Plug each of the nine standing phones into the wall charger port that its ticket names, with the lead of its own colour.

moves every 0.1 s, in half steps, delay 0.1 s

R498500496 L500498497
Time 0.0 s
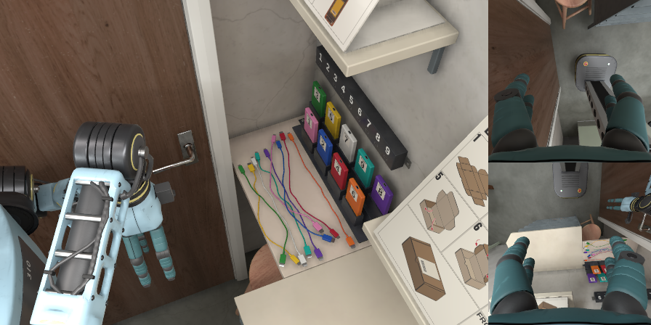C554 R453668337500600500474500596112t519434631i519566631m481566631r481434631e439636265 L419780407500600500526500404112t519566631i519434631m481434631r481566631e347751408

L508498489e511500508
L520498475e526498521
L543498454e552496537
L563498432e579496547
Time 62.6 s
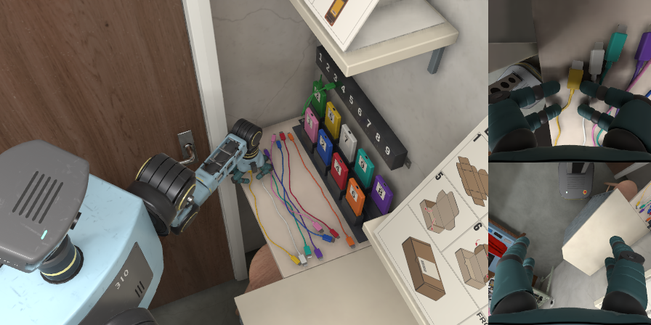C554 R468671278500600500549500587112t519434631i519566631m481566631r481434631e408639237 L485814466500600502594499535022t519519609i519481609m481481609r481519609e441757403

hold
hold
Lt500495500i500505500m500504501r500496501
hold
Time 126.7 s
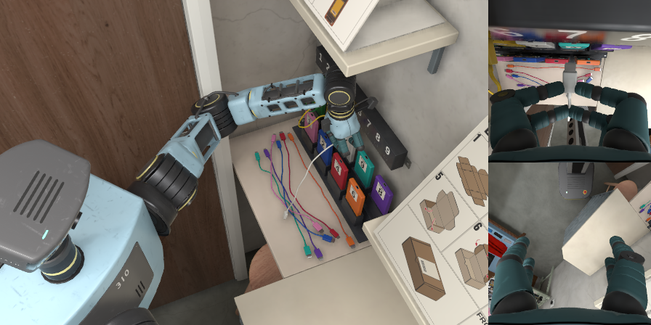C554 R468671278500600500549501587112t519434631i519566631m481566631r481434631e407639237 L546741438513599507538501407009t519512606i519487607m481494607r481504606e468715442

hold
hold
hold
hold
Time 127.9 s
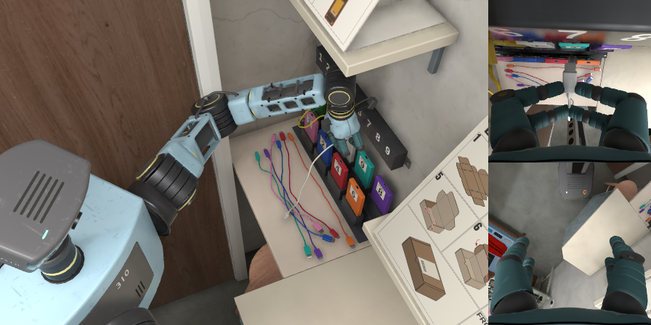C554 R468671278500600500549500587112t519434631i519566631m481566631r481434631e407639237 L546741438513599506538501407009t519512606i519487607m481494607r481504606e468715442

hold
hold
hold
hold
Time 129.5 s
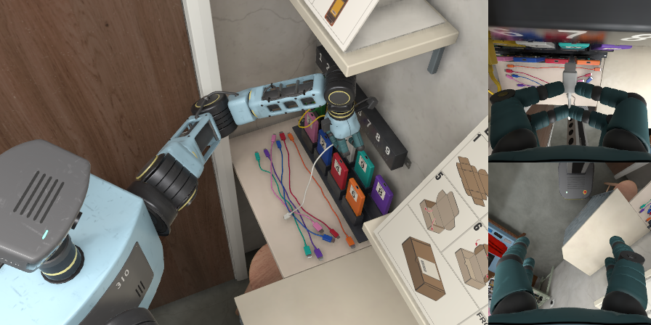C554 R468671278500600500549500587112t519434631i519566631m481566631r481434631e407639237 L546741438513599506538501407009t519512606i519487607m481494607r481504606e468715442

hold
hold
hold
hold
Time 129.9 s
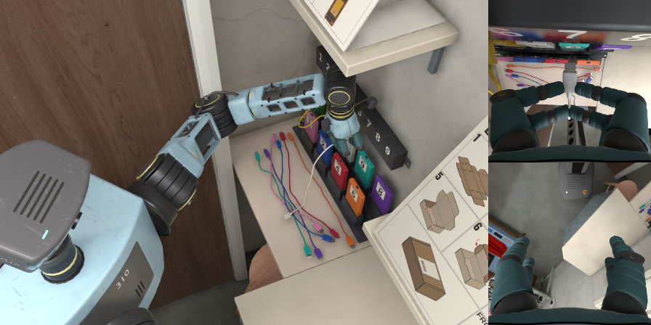C554 R468671278500600500549500587112t519434631i519566631m481566631r481434631e407639237 L546741438513599506538501407009t519512606i519487607m481494607r481504606e468715442

L504500501497500500500
L512500504
L517498504
L515498506498502499500
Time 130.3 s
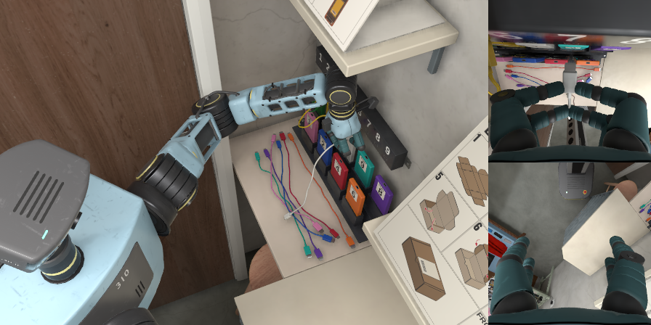C554 R468671278500600500549500587112t519434631i519566631m481566631r481434631e407639237 L547741439513599506538500407009t519512606i519487607m481494607r481504606e469714442

L512498504
L508498503
L506498502501500498500
L506498502502500497500e503490502
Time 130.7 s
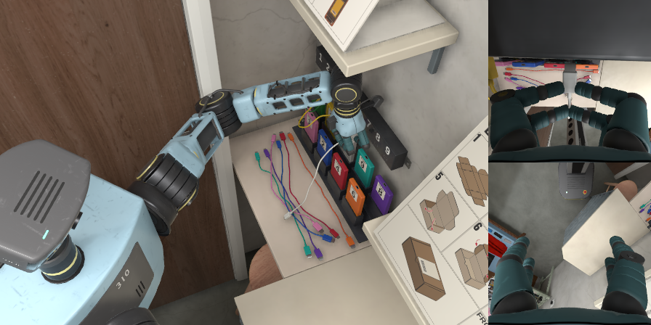C554 R468671278500600500549501587112t519434631i519566631m481566631r481434631e407639237 L550741439513599505537500407009t519512606i519487607m481494607r481504606e471713442

L508498503501500496500
L509500504502500494500
L511500505502500494500
L511500505502500494500
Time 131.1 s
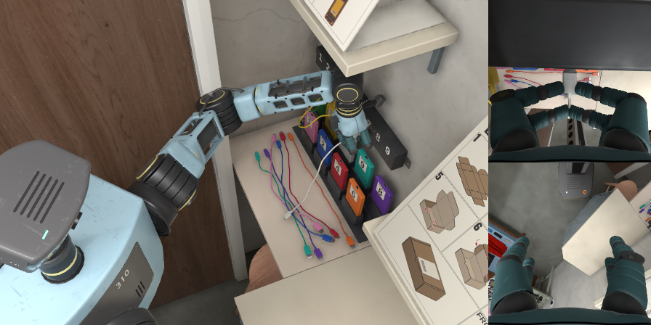C554 R468671278500600500549500587112t519434631i519566631m481566631r481434631e407639237 L551741440514599505537500407009t519512606i519487607m481494607r481504606e471712442

L514500505502500494500
L517502507502500494500
L520502507502500494500
L521504508502500494500
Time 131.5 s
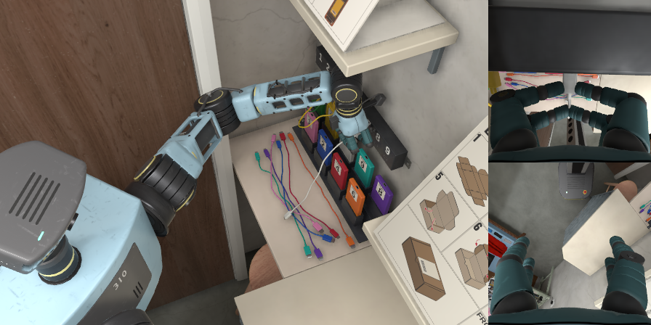C554 R467671278500600500549500587112t519434631i519566631m481566631r481434631e408639237 L552741441518598507537499407009t518512606i519487607m481494607r481504606e471712442

hold
L515504506
hold
hold
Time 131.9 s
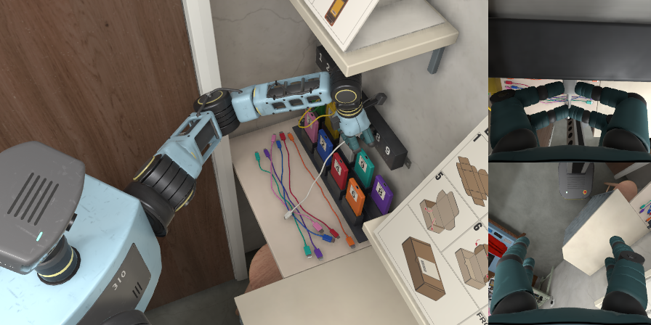C554 R467671278500600500549500587112t519434631i519566631m481566631r481434631e408639237 L554741441521597508537499407009t518512606i519487607m481494607r481504606e471712442

hold
L500500500498500506500
L491498496496500509500r500486487
L488498496495500511500t500493495i500512491m500510491r500492492
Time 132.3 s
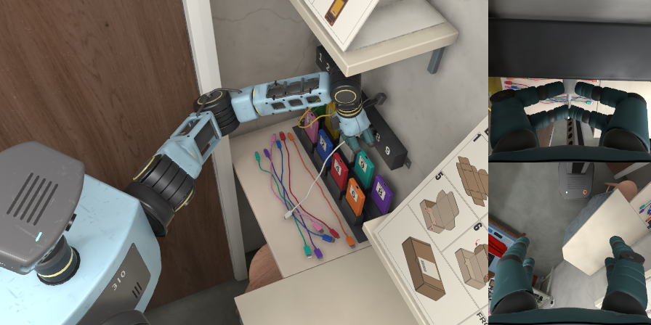C554 R467671278500600500549500587112t519434631i519566631m481566631r481434631e408639237 L554741441521597508537499407009t518512606i519487607m481494607r481504606e471712442

L491498496497500508500t500501500i500503498m500498499r500504499
Lt500506503i500495502m500489502r500513503
L492498497t500506503i500494503m500487503r500514504
Lt500505503i500494503m500488503r500514503
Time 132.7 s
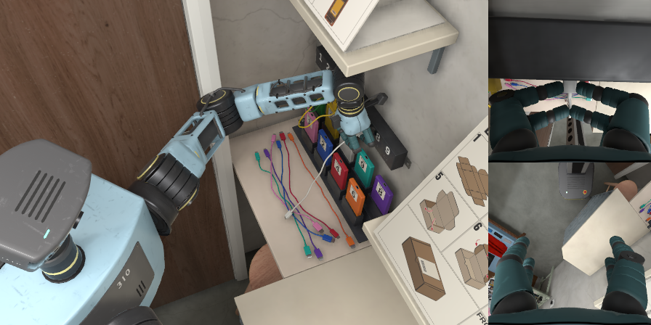C554 R468671279500600499549501587112t519434631i519566631m481566631r481434631e408639237 L553741441517598506537499407013t519515607i519486607m481491607r481509606e471712442

Lt500502500m500494501r500508501
Li500499500m500498500r500502500
Lr500499500
Lm500501500r500498500
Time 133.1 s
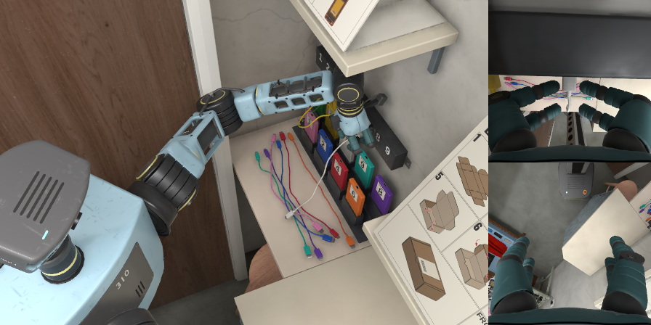C554 R468671278500600500549500587112t519434631i519566631m481566631r481434631e407639237 L553741441516598506537499407022t519519609i519481610m481481609r481520609e471712442

L496494499
L494488498
L491482496t500502500i500498500m500498500r500502500
L481478492
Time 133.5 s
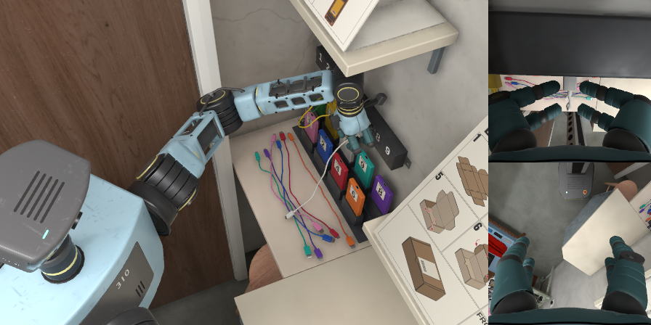C554 R468671278500600500549501587112t519434631i519566631m481566631r481434631e407639237 L552741441516599506537499407022t519519609i519481609m481481609r481519609e471712442

L468474487
L445476480
L430480474e457520506
L441486480
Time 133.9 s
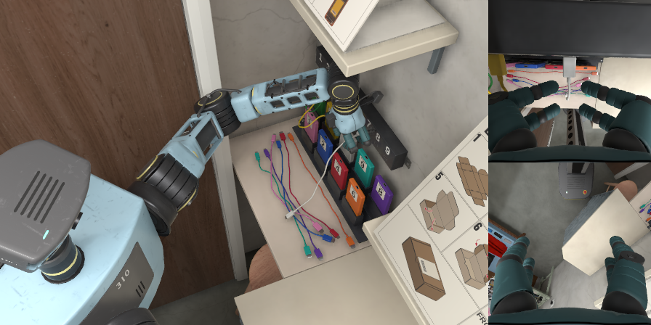C554 R468671278500600500549501587112t519434631i519566631m481566631r481434631e407639237 L548737439517598506537499407026t519521609i519479609m481479609r481521609e469714442

L462492488
hold
hold
hold
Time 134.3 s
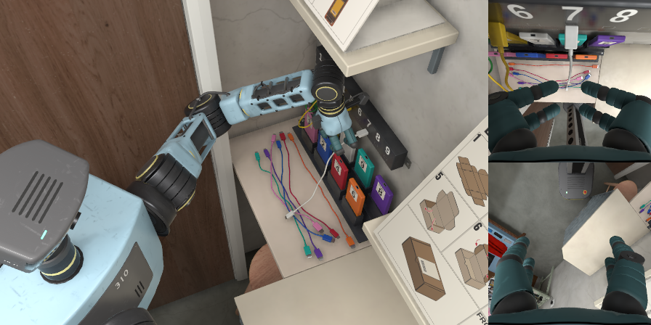C554 R468671278500600500549500587112t519434631i519566631m481566631r481434631e408639237 L541736436517598506537499407026t519521609i519479609m481479609r481521609e464715443

hold
L481494496502528497500
L467492494506558492500
L457500494509584487500
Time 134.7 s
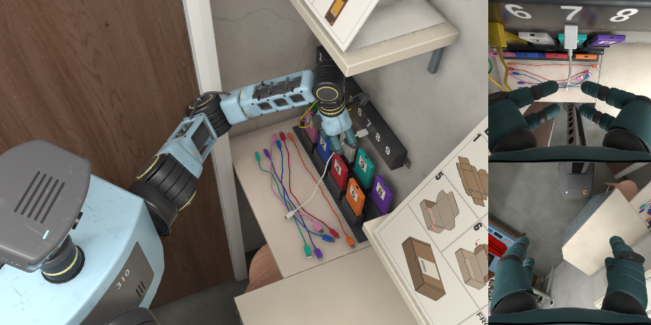C554 R468671278500600500549501587112t519434631i519566631m481566631r481434631e407639237 L541736436517598506534500406026t519521609i519479609m481479609r481521609e464716443

L457510499512598484500e432532495
L459524502516604482500e421534493
L460532504518606478500e418532488
L463540503522608476500e415534481
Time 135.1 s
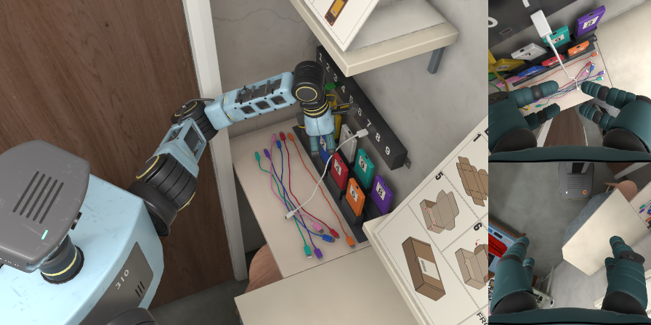C554 R468671278500600500549500587112t519434631i519566631m481566631r481434631e407639237 L535737436526596501485505401026t519521609i519479609m481479609r481521609e454721442

L464546502526606474500e416532477
L464552502530606475500
L466556500535604476500e428544460
L466560500537602475500e434542455
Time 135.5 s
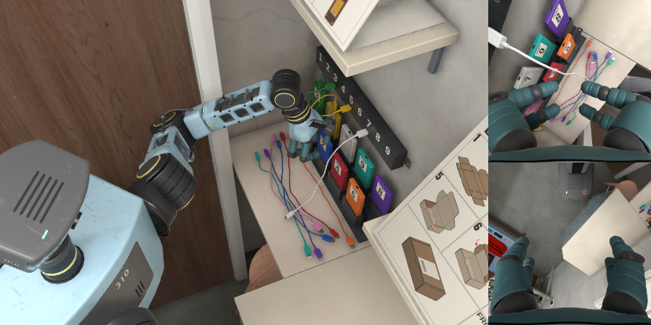C554 R468671278500600500549501587112t519434631i519566631m481566631r481434631e408639237 L530744436538592494434522428026t519521609i519479609m481479609r481521609e440726439

L468564497542600476500e438546449
L467568494546600477500e441540448
L467572491551598480500e440530450
L465576490554596482500e445530446
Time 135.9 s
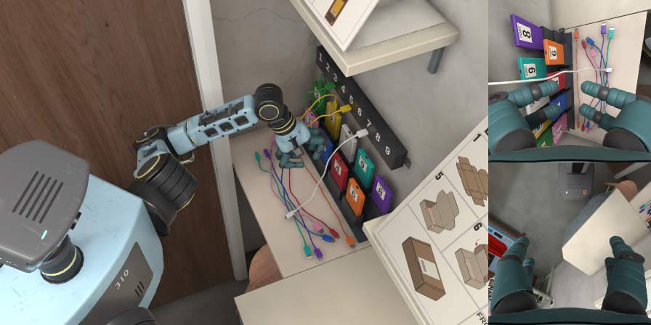C554 R468671278500600499549501587112t519434631i519566631m481566631r481434631e408639237 L525754436546588490412543480026t519521609i519479609m481479609r481521609e429734431

L467578488558594485500e445516453
L467580484563594488500e450520449
L467584481565592492500e453510456
L469590478567590496500e461514452
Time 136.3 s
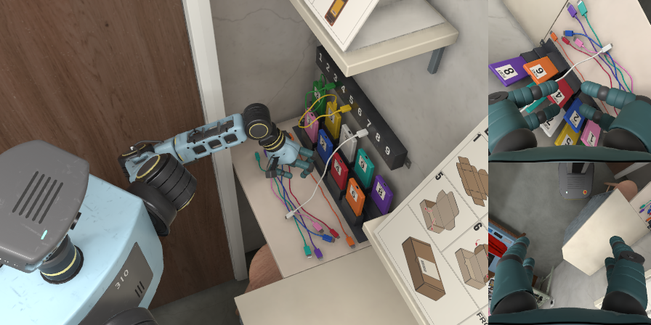C554 R468671278500600499549501587112t519434631i519566631m481566631r481434631e408639237 L520767435549587493422548540026t519521609i519479609m481479609r481521609e420737423

L470596476568588502500e464506462
L474604474569584507500e473506469
L479610475566578511500e485512470
L490604480551554512500e500520473
